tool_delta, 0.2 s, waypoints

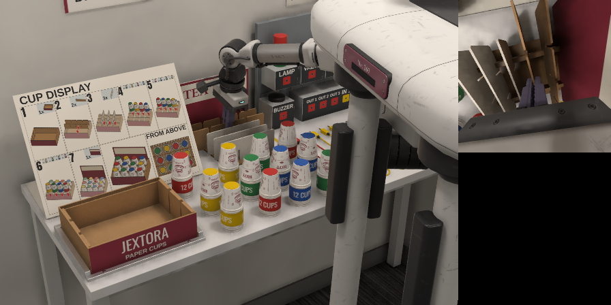R -16 805 1690, -9 99 13, -51 -16 84, 4. Base. Camera 869, -1 47 88, 100 1 0

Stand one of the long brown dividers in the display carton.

R501502490500500500501
